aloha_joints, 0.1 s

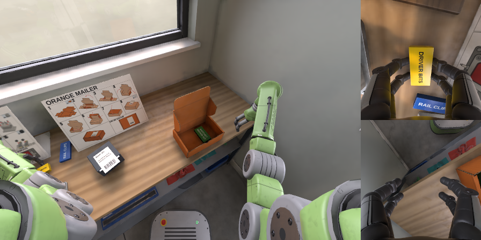R joints 20 6 64 40 56 -143 -52, 543 -360 944, 0 0 -100, 1 100 0, 80, tips 18 -48 147, 18 48 147, -18 48 146, -18 -49 147. L joints 64 33 23 43 43 -123 -161, 330 698 865, 0 0 -100, 77 64 0, 40, tips 19 27 146, 18 -28 146, -18 -28 146, -18 28 146. Torso joints 725. Base. Head 0 52. Camera 109 2 1564, 62 0 -79, 0 -100 0
[1.110, 0.579, 0.396, 0.753, 0.745, -2.144, -2.813, 0.31, 0.019, 0.027, 0.146, 0.018, -0.028, 0.146, -0.018, -0.028, 0.146, -0.018, 0.028, 0.146, 0.342, 0.112, 1.124, 0.695, 0.984, -2.497, -0.915, 0.64, 0.018, -0.048, 0.147, 0.018, 0.048, 0.147, -0.018, 0.048, 0.146, -0.018, -0.049, 0.147, 0.725, 0.000, 0.000, 0.000, -0.002, 0.906]

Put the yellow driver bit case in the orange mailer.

[1.110, 0.572, 0.403, 0.757, 0.748, -2.150, -2.809, 0.20, 0.019, 0.015, 0.142, 0.018, -0.010, 0.140, -0.018, -0.010, 0.140, -0.018, 0.009, 0.140, 0.342, 0.112, 1.124, 0.695, 0.984, -2.497, -0.915, 0.64, 0.018, -0.048, 0.146, 0.018, 0.048, 0.147, -0.018, 0.048, 0.147, -0.018, -0.048, 0.147, 0.725, 0.000, 0.000, 0.000, -0.003, 0.906]
